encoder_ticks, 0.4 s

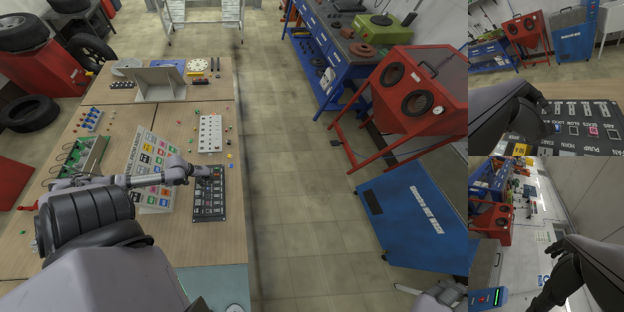R joints -11 52 135 154 46 -163, 508 -377 1269, 72 -62 -30, 67 53 51, 96, tips 15 -12 123, 26 105 124, 5 106 125, -16 106 122, -40 102 103. L joints -42 46 117 47 -36 10, 259 360 952, -15 -28 -95, -98 15 11, 7, tips 15 -30 124, 22 -62 125, 5 -43 74, -11 -40 66, -27 -38 59. Torso joints 667. Base. Camera 201 50 1763, 30 38 -87, 78 -63 0
1918,2635,3581,3803,2573,194,96,15,-12,123,26,105,124,5,106,125,-16,106,122,-40,102,103,1574,2566,3381,2588,1639,2166,7,15,-30,124,22,-62,125,5,-43,74,-11,-40,66,-27,-38,59,667,0,0,2048

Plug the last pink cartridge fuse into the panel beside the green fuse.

1920,2629,3580,3804,2571,188,96,15,-12,123,26,105,124,5,106,125,-16,106,122,-40,102,103,1574,2571,3379,2590,1642,2167,8,14,-31,124,22,-62,125,5,-43,74,-11,-40,65,-27,-38,59,667,31,58,2010
